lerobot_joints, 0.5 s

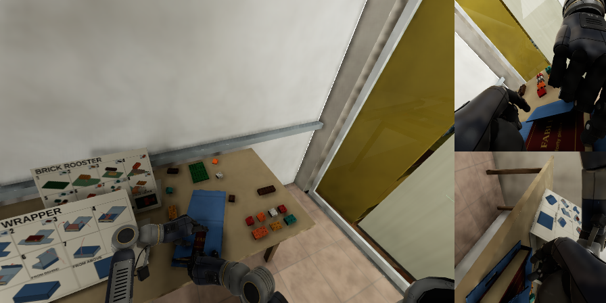R joints -12 -23 -23 115 30 -42 -106, 315 67 818, 73 23 -65, -26 96 5, 48, tips 13 4 124, 15 91 125, 6 43 74, -10 40 66, -21 39 59. L joints -20 -2 34 102 65 -90 -78, 384 91 832, 15 -44 -89, -30 84 -46, 47, tips 18 -5 124, 15 -90 125, 6 -44 74, -10 -40 66, -21 -39 60. Torso joints 569. Base. Camera 117 -6 1444, 79 -6 -61, -7 -100 0
{"right_j1.pos": -12.0, "right_j2.pos": -23.4, "right_j3.pos": -22.5, "right_j4.pos": 114.9, "right_j5.pos": 29.7, "right_j6.pos": -42.0, "right_j7.pos": -105.8, "right_grip.pos": 50, "right_thumb_x.pos": 12.9, "right_thumb_y.pos": 3.6, "right_thumb_z.pos": 123.7, "right_index_x.pos": 15.2, "right_index_y.pos": 90.5, "right_index_z.pos": 125.5, "right_middle_x.pos": 5.9, "right_middle_y.pos": 43.3, "right_middle_z.pos": 74.3, "right_ring_x.pos": -9.5, "right_ring_y.pos": 40.0, "right_ring_z.pos": 66.2, "right_little_x.pos": -21.1, "right_little_y.pos": 38.6, "right_little_z.pos": 59.4, "left_j1.pos": -19.9, "left_j2.pos": -2.2, "left_j3.pos": 34.5, "left_j4.pos": 102.0, "left_j5.pos": 65.4, "left_j6.pos": -89.8, "left_j7.pos": -78.5, "left_grip.pos": 49, "left_thumb_x.pos": 18.2, "left_thumb_y.pos": -4.8, "left_thumb_z.pos": 124.1, "left_index_x.pos": 15.4, "left_index_y.pos": -90.2, "left_index_z.pos": 125.4, "left_middle_x.pos": 6.1, "left_middle_y.pos": -43.6, "left_middle_z.pos": 74.2, "left_ring_x.pos": -9.6, "left_ring_y.pos": -40.4, "left_ring_z.pos": 66.3, "left_little_x.pos": -20.8, "left_little_y.pos": -39.4, "left_little_z.pos": 59.7, "t1.pos": 569.3, "forward.pos": 0.0, "left.pos": 0.0, "turn_left.pos": 0.0}

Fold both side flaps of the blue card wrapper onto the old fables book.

{"right_j1.pos": -9.3, "right_j2.pos": -23.7, "right_j3.pos": -28.3, "right_j4.pos": 111.7, "right_j5.pos": 19.2, "right_j6.pos": -36.7, "right_j7.pos": -99.1, "right_grip.pos": 49, "right_thumb_x.pos": 18.3, "right_thumb_y.pos": 5.2, "right_thumb_z.pos": 124.7, "right_index_x.pos": 15.1, "right_index_y.pos": 90.0, "right_index_z.pos": 125.2, "right_middle_x.pos": 6.2, "right_middle_y.pos": 43.7, "right_middle_z.pos": 75.0, "right_ring_x.pos": -9.6, "right_ring_y.pos": 40.0, "right_ring_z.pos": 66.2, "right_little_x.pos": -20.9, "right_little_y.pos": 38.2, "right_little_z.pos": 60.0, "left_j1.pos": -19.8, "left_j2.pos": -2.2, "left_j3.pos": 34.4, "left_j4.pos": 101.8, "left_j5.pos": 65.4, "left_j6.pos": -89.4, "left_j7.pos": -78.4, "left_grip.pos": 49, "left_thumb_x.pos": 18.2, "left_thumb_y.pos": -4.5, "left_thumb_z.pos": 124.4, "left_index_x.pos": 15.4, "left_index_y.pos": -90.2, "left_index_z.pos": 125.4, "left_middle_x.pos": 6.4, "left_middle_y.pos": -43.7, "left_middle_z.pos": 74.6, "left_ring_x.pos": -9.7, "left_ring_y.pos": -40.8, "left_ring_z.pos": 66.3, "left_little_x.pos": -20.6, "left_little_y.pos": -39.4, "left_little_z.pos": 59.8, "t1.pos": 568.9, "forward.pos": 0.1, "left.pos": -0.2, "turn_left.pos": 0.0}
